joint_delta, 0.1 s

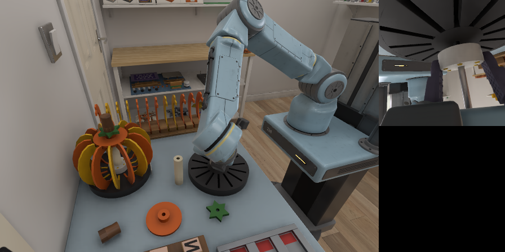R joints 6 56 48 96 -73 104 -18, 483 147 907, -40 -40 -82, 71 -71 0, 47. Torso joints 524. Camera 705 519 1311, -24 -79 -56, -96 28 1

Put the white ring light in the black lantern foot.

R498510496501497487510491
